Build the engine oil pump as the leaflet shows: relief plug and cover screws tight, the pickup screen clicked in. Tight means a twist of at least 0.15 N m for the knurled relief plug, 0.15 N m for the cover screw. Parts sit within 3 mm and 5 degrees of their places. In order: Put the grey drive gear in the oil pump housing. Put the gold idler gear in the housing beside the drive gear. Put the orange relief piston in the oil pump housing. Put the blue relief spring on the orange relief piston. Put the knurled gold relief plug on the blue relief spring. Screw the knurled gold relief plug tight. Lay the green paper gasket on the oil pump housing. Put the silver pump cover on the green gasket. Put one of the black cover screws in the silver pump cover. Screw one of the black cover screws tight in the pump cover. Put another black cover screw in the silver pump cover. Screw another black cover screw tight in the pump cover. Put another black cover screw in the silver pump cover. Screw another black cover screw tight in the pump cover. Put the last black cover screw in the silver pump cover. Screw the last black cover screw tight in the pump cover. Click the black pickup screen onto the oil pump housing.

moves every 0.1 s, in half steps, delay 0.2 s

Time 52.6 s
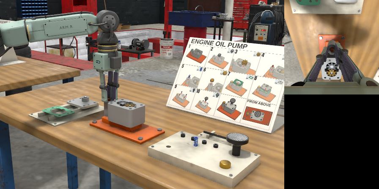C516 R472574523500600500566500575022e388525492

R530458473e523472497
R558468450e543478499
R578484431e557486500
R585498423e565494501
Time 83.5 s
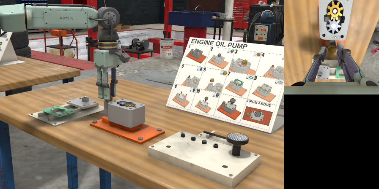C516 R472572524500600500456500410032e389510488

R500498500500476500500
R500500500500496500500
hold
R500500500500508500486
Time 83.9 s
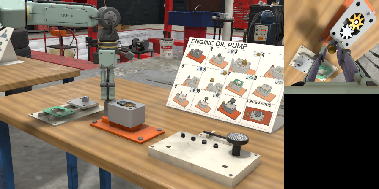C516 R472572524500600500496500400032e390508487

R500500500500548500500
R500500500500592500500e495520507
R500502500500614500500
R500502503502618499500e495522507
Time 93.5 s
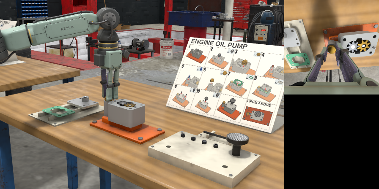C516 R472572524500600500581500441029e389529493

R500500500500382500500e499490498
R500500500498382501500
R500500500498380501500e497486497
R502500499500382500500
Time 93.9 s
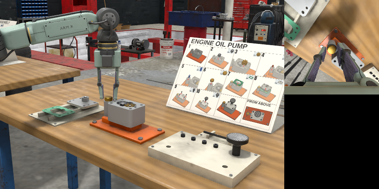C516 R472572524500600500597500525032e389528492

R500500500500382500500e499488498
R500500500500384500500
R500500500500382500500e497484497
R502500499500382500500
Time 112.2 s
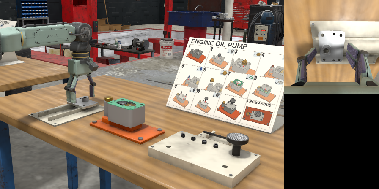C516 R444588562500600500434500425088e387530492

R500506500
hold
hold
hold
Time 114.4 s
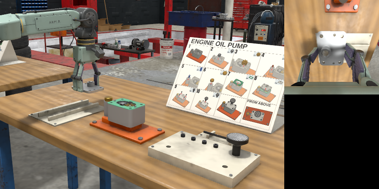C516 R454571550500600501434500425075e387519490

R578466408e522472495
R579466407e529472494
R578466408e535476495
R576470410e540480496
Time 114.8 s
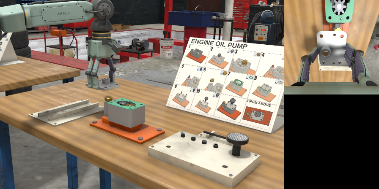C516 R470564530500600501434501425075e390513489

R570492415e540490498
R563518425e537500501
R539540453
R516546482
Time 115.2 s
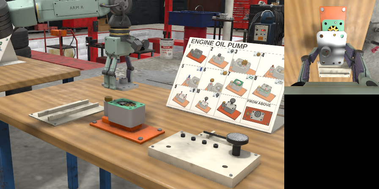C516 R485562512500600501434500425075e399510489

R502532499
hold
R500502500
hold
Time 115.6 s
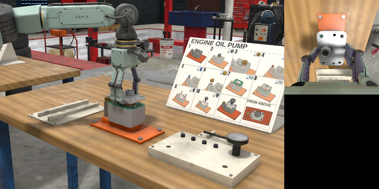C516 R487569510500600500434500425075e399514490

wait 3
R498502501
R497508503
R498510501
R500510500
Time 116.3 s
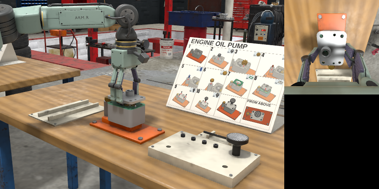C516 R487570510500600500434500425075e399514490

R500510500
R500510500
R500510500
R500510500
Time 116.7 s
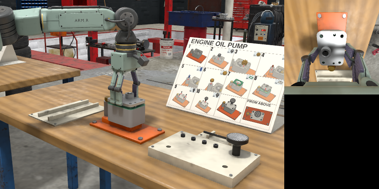C516 R487572510500600500434500425075e399515490

hold
R500498500
hold
hold
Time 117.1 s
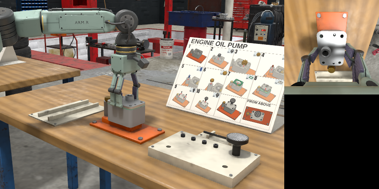C516 R487573510500600500434500425075e399516490

hold
hold
hold
R498500501500500500510
R498500501500500500508
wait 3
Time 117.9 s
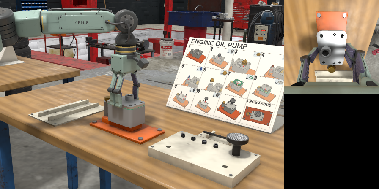C516 R487573510500600500434500425084e399516490

hold
R502478499
R509458495
R537456475
R569474454
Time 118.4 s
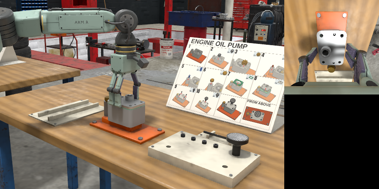C516 R487570510500600500434500425084e400514490

R593496437e585494490
R599514432e591496485
R602522429
R602524429
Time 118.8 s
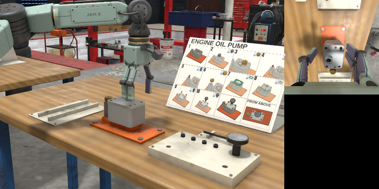C516 R503566500500600500434500425084e416513488

R598528433
R587532439e583516471
R561542458
R532544479
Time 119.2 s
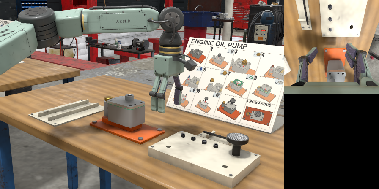C516 R524572485500600500434500425084e436517482

R509532495
hold
R498502501
hold
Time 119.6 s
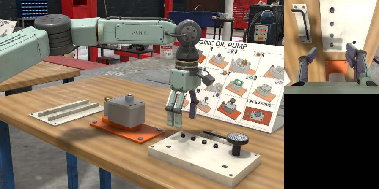C516 R530579481500600500434500425084e440520481

hold
hold
R500500500
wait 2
R500506500500500500460
R500512500500500500460
R500514500500500500460
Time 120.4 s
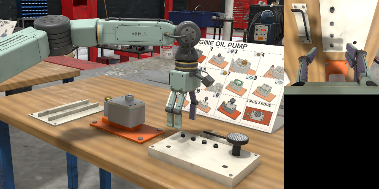C516 R530579481501600500434500425084e440520482

R500514500500498500460
R500514500500498500460
R500514500500500500460
R500514500500500500466
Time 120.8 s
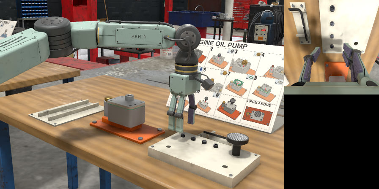C516 R530582481500600500434500425059e440522482

R500512500
R500512500
R500514500
R500514500
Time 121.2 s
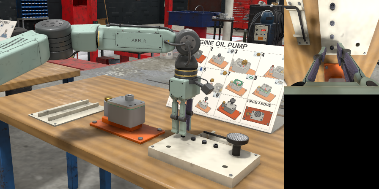C516 R530585481500600500434500425023e440523482

R500512500e504498499
R500508500
hold
hold
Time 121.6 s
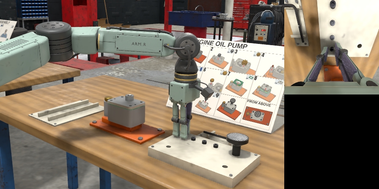C516 R530588481500600500434500425021e440524482

hold
R500500500500500500479
hold
hold
hold
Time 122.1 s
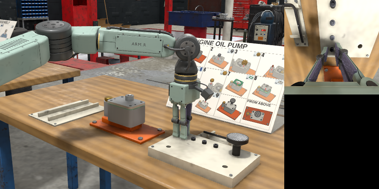C516 R530588481500600500434500425017e440524482

hold
hold
hold
hold
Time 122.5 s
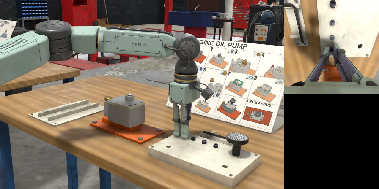C516 R530588481500600500434500425010e440524482

hold
hold
R502482499
R497460503
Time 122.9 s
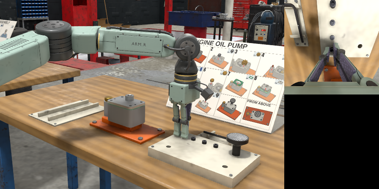C516 R530588481500600500434500425010e440524482

R476438512500496500500
R449428523498490501500
R424432533498484501500e427456518
R406442540498480501500e410456519
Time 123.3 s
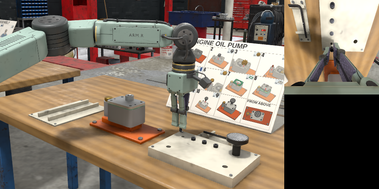C516 R525576483501600500437501423010e435518484

R402450544500478500500
R403452543498478501500
R405456541500478503500
R411466539500480503500
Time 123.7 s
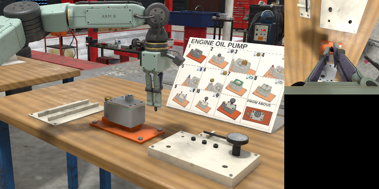C516 R505565492501600500449501414010e414511487

R437494528498486501500e442488501
R466522515498492501500
R488524504
R497512503
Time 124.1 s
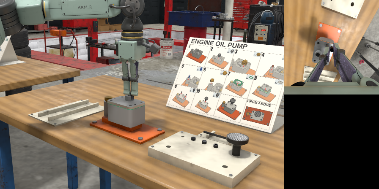C516 R491563498500600500459500409010e402508488

hold
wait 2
R502502499
R502506499
R502510499
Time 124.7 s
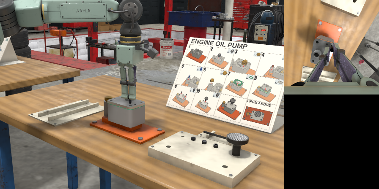C516 R491564498500600500459500409010e401509488

R500510500
R500510500
R500510500
R500510500
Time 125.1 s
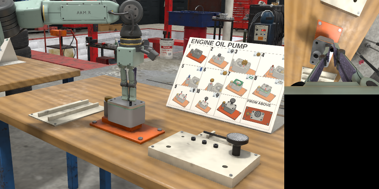C516 R491566498500600500459500409010e401510488

R500510500
R500510500
R501510502
R500498500
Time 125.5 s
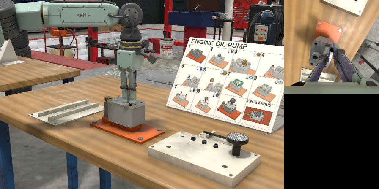C516 R491568498500600500459500409010e401511489

R500498500500500500500
hold
hold
hold
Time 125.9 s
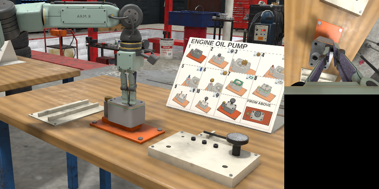C516 R491569498500600500459500409010e401511489

hold
R500498500500548500500
R500498500500596500500e502518506
R500498500500616500500
R499498498499616498500
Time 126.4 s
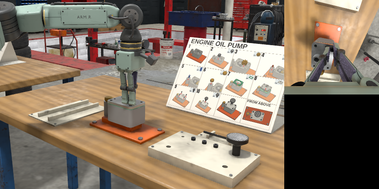C516 R491569498500600500431500427010e402513490

R499498498499616498500e501524507
R499498498500614500500
R499498498502616499500e501518504
R499498498499616498500
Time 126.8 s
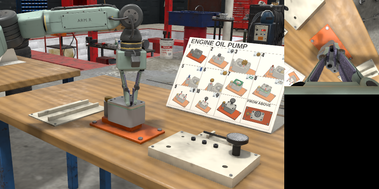C516 R491569498500600500400500504010e402519491

R499498498500616500500e500514503
R499498498500616500500
R497498500500614500500e503516503
R497500500499618498500
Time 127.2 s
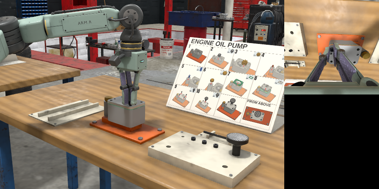C516 R491569498500600500437500577010e402523492

R497500500499616498500e500514503
R497500500500614500500
R497500500502618499500e500498500
R498500501500616500500e495482497
